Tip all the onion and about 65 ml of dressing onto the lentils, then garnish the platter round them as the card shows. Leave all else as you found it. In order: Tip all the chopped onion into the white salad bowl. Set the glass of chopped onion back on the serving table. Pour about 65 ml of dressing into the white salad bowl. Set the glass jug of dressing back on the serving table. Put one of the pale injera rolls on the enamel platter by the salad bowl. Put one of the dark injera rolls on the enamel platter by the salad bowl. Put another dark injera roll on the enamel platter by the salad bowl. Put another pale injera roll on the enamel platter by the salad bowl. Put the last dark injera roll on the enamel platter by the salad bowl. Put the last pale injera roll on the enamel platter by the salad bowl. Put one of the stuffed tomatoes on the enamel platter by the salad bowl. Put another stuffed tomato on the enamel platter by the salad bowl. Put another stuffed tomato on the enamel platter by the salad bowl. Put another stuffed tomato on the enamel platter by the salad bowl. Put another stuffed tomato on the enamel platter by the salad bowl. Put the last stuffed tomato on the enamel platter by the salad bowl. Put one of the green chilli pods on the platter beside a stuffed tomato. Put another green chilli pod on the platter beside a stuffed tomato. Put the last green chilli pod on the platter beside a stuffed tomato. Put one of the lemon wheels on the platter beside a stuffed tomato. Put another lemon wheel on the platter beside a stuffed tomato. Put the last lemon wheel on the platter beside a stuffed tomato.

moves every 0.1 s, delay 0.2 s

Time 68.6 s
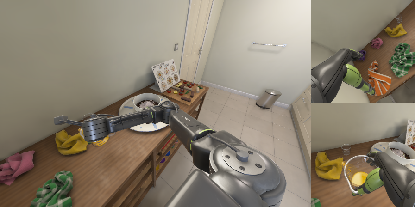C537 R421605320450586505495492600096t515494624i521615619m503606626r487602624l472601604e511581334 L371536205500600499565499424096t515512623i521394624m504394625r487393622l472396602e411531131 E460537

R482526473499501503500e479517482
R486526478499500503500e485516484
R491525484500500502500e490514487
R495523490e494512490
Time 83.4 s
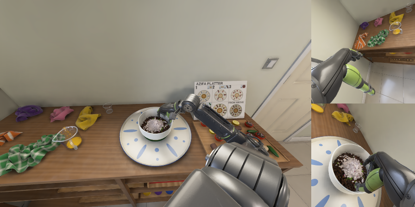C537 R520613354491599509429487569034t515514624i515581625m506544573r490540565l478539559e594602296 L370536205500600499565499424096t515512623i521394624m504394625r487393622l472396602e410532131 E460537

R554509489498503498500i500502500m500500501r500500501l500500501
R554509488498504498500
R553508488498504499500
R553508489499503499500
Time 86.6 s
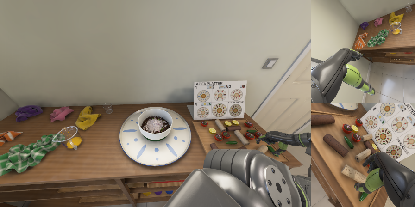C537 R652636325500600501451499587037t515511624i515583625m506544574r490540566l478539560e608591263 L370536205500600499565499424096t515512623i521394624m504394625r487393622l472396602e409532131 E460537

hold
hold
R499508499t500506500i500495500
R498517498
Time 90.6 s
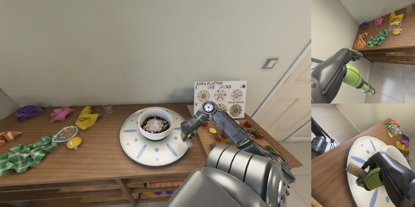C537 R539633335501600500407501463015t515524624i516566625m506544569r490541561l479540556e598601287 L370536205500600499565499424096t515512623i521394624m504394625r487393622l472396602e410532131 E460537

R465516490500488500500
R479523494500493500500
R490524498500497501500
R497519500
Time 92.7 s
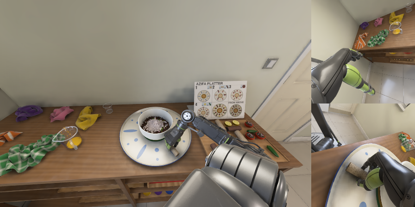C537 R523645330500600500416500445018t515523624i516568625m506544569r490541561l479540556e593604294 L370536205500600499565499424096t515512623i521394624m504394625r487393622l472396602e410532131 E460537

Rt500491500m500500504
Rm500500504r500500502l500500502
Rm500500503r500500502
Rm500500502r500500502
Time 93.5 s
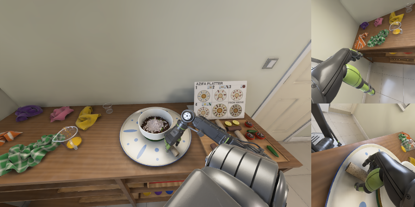C537 R523642330500600501416500445037t515511624i516582625m506544574r490541565l478539559e593603295 L370536205500600499565499424096t515512623i521394624m504394625r487393622l472396602e410532131 E460537

R536479495505507501500
R547490492506508501500
R553497492507509500500
R554499492507510499500
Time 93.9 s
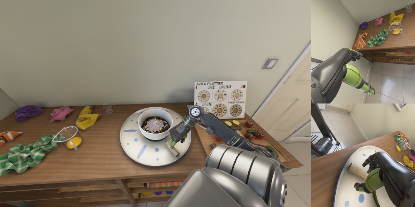C537 R534634329499600506413502451037t515511624i516582625m506544574r490540566l479539560e600601282 L370536205500600499565499424096t515512623i521394624m504394625r487393622l472396602e410532131 E460537

R553498492508510499500
R553499493508509499500
R553499493507509499500
R553499493507510499500
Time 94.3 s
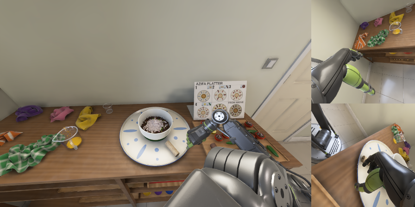C537 R557633326500598518407507465037t515511624i516582625m506544574r490540566l479539560e602602260 L370536205500600499565499424096t515512623i521394624m504394625r487393622l472396602e410532131 E460537

R551499493507510499500
R549500494507509498500
R539503495505507498500
R524510498503504499500
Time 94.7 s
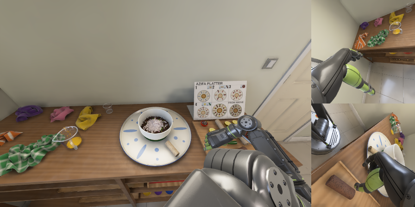C537 R582633322505596529402511481037t515511624i516582625m506544574r490540566l479539560e600601246 L370536205500600499565500424096t515512623i521394624m504394625r487393622l472396602e410532131 E460537

R510511500501502499500
R502506501
hold
hold
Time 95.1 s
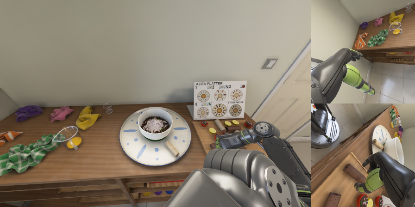C537 R589636322507595532402512485037t515511624i516582625m506544574r490540566l479539560e599601243 L370536205500600499565499424096t515512623i521394624m504394625r487393622l472396602e410532131 E460537

hold
Re496506501
Re491513504
Re489516506
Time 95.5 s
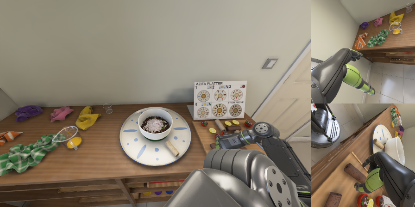C537 R589636322508595532402513486037t515511624i516582625m506544574r490540566l479539560e598602244 L370536205500600499565499424096t515512623i521394624m504394625r487393622l472396602e410532131 E460537

R500501501t500505500i500495500e489516506
R499509501500501500500e490513502
R498517501500502500500i500495500e490509497
R498520501t500504500i500495500
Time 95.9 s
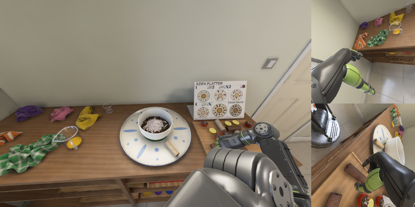C537 R589638322508595532402513487031t515515624i516578625m506544574r490540566l479539560e594608246 L370536205500600499565499424096t515512623i521394624m504394625r487393622l472396602e410532131 E460537

R499518501t500504500
R499512501t500504500i500495500
Rt500504500i500496500
Rt500504500i500496500
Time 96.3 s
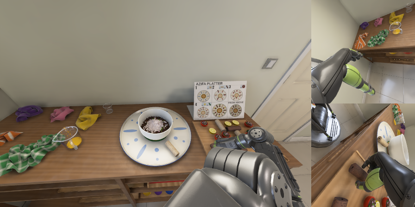C537 R588645322508595531402512487024t515519624i516573625m506544574r490540566l479539560e591611245 L370536205500600499565500424096t515512623i521394624m504394625r487393622l472396602e410532131 E460537

Rt499504500i499496500
Rt499504500i499496500
Rt500505500i500495500
Rt500502499i500497499
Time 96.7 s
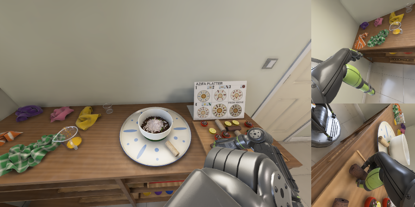C537 R588645322508595532402513487019t515522625i515570626m506544574r490540566l479539560e591611244 L370536205500600499565499424096t515512623i521394624m504394625r487393622l472396602e410532131 E460537

R500498501t501504499i501496499m500500498r500500498l500500498
R500489501t501506499i501494499m500500497r500500497
R500478501m500500497l500500497
R498465502501500500500i500495499m500500497r500500497e514486501
R496456506502500499500e521478503
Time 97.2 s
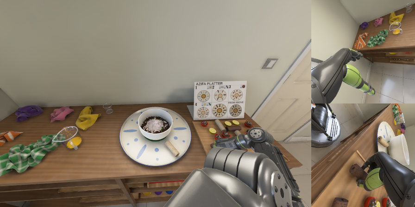C537 R588642322508595532402513487017t515524624i516568625m506544572r490540564l479539558e592609245 L370536205500600499565499424096t515512623i521394624m504394625r487393622l472396602e410532131 E460537

R489455515505499498500t500504499m500500498r500501498l500501498e518483511
R481460524508498497500
R474470532511497496500
R471479537514496495500
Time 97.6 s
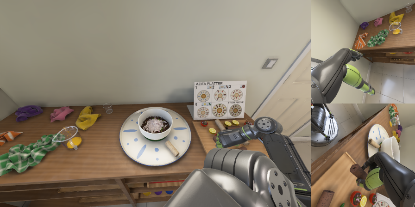C537 R585624326510592537402515487016t515524624i515568625m506544569r490540561l479540556e599603250 L370536205500600499565499424096t515512623i521394624m504394625r487393622l472396602e410532131 E460537

R468484539514495496500
R467486539513495496500
R465489538511496497500
R463491537509496499500
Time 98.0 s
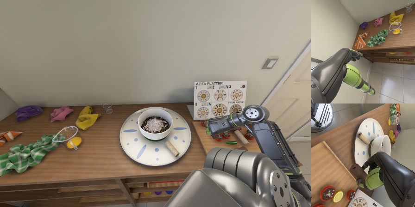C537 R573615342513583554404524485016t515525624i515568625m506544569r490541561l478540555e600603262 L370536205500600499565499424096t515512623i521394624m504394625r487393622l472396602e410532131 E460537

R461493536507495500500
R460494535505495501500e495497541
R459496534504495501500e493496542
R459497534503495502500e493491541
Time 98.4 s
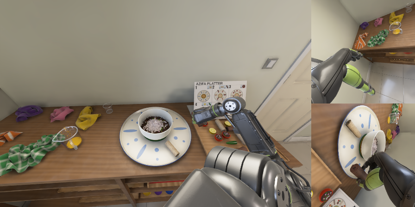C537 R554611360510575565406528481016t515525624i515567625m506544569r490541561l478540555e600602279 L370536205500600499565499424096t515512623i521394624m504394625r487393622l472396602e410532131 E460537

R458499533501495503500
R457499532500494503500
R456500531500494503500
R456500529499495503500
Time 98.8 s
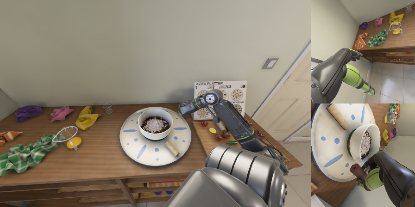C537 R536610374502574567407526475016t515525624i515567625m506544569r490541561l478540555e597596297 L370536205500600499565499424096t515512623i521394624m504394625r487393622l472396602e410532131 E460537

R459500526498495502500
R463500523497496502500
R466500521496497502500e480483532
R469500519495497501500e472498528
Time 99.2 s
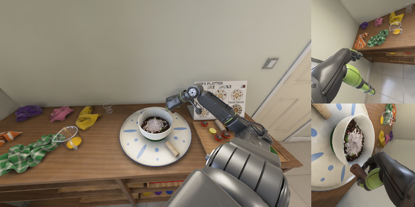C537 R520610384497575566408524468016t515525624i515567625m506544569r490541561l478540555e592584314 L370536205500600499565499424096t515512623i521394624m504394625r487393622l472396602e410532131 E460537

R469500517495496501500e461515525
R465501518494496500500e447526524
R456502519490496499500e432522528
R450502519487496498500e427505530
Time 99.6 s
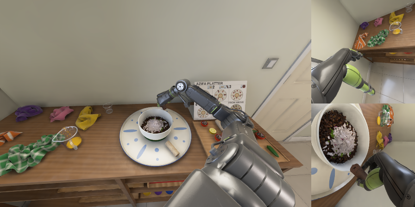C537 R504611393493581558410520462016t515525624i515567625m506544569r490541561l478540555e575589325 L370536205500600499565499424096t515512623i521394624m504394625r487393622l472396602e410532131 E460537

R448503518486495497500e427489528
R452509516487496496500
R460522513489497497500
R472535509492498498500
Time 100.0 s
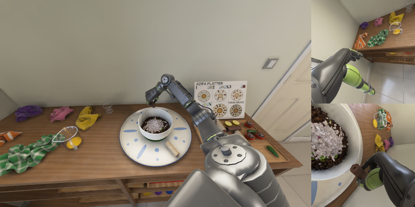C537 R485613399493590542413515453016t515525624i515567625m506544569r490541561l478540555e544586336 L371536205500600499565499424096t515512623i521394624m504394625r487393622l472396602e410532130 E460537

R486546505496499499500
R497549502499500500500
R501544500
R502534500
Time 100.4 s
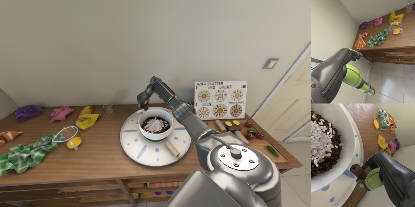C537 R475630402495595532415513449016t515525624i515567625m506544569r490541561l478540555e530585337 L371536204500600499565499424096t515512623i521394624m504394625r487393622l472396602e411532130 E460537

R501526500
R501516500500500500500
R500506499
Rt499503499m500500499
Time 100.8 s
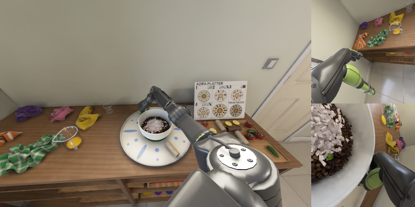C537 R475645402495595532415512449016t515525624i515567625m506544569r490541561l478540555e526587335 L371536204500600499565499424096t515512623i521394624m504394625r487393622l472396602e410532130 E460537

hold
hold
hold
hold
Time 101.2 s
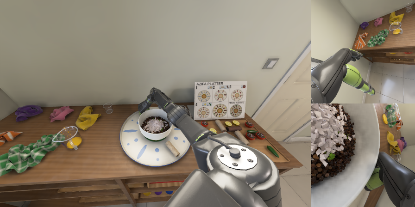C537 R475645402495595532415512449016t514525624i515567625m506544568r490541561l478540555e526587335 L371536204500600499565499424096t515512623i521394624m504394625r487393622l472396602e411532130 E460537

R502499499
R502498499
hold
hold
hold
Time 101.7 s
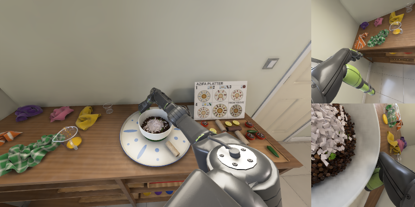C537 R475645402495595532415512449016t514525624i515567625m506544568r490541561l478540555e527587335 L371536205500600499565499424096t515512623i521394624m504394625r487393622l472396602e411532130 E460537

Rt500502500i500498500
Rt500501500i500499500
Rt500498500i500502500
Rt500496500i500504500
Rt500490500i500511500m500500501r500500501l500500501
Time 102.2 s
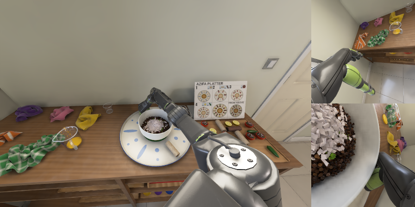C537 R475645402495595532415512449017t514524624i515568625m506544568r490541561l478540555e527587335 L371536205500600499565499424096t515512623i521394624m504394625r487393622l472396602e411532130 E460537

Rt501487500i500513500m500500502r500500502l500499502
Rt501491500m500500505r500499503l501499503
Rm500500505r500499503
Rr500500502l500500502
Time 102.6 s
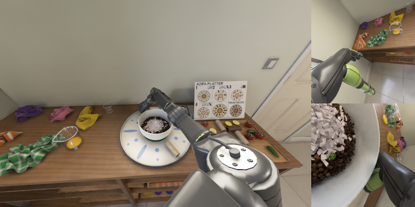C537 R475645402495595532415512449033t515513624i515580625m506544569r490541562l478540556e527587335 L371536205500600499565499424096t515512623i521394624m504394625r487393622l472396602e411532130 E460537

Rr500500502
R501495499m500500501l500500501
R501485499
R503472500
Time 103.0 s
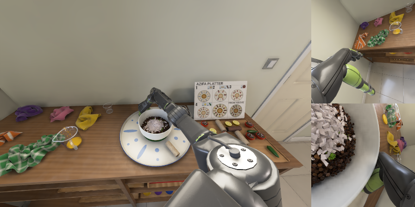C537 R475645402495595532415512449037t515511624i515582625m506544574r490540565l478539559e527587335 L371536205500600499565499424096t515512623i521394624m504394625r487393622l472396602e411532130 E460537

R508460500500502500500
R519458500499505500500
R534468501498508501500
R547481502498512501500
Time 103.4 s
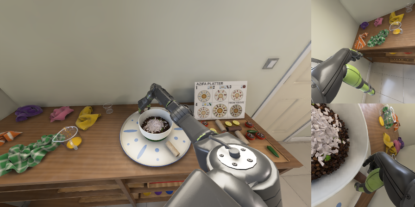C537 R479630402496595532413512452037t515511624i515582625m506543574r491540566l479539559e534586336 L371536204500600499565499424096t515512623i521394624m504394625r487393622l472396602e411532130 E460537

R553491503497514500500
R554496502497514500500
R554497501497514501500
R554497498497514501500
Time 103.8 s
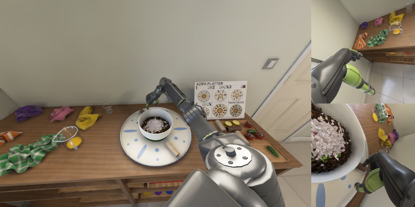C537 R497625403500596529406511466037t515511624i515582625m506543574r491540566l479539559e551589334 L371536205500600499565499424096t515512623i521394624m504394625r487393622l472396602e410532130 E460537

R554497495497515501500e545498486
R554498491497515501500
R554498488497516501500
R552498485497516501500
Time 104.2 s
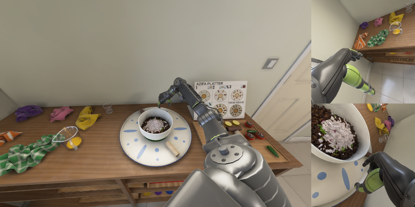C537 R520624402505597524401508487037t515511624i515582625m506543574r491540566l479539559e570588328 L370536205500600499565499424096t515512623i521394624m504394625r487393622l472396602e410532130 E460537

R550498483498516501500e541496472
R549499480498516501500e535502469
R548500478497515502500
R547500478497515502500
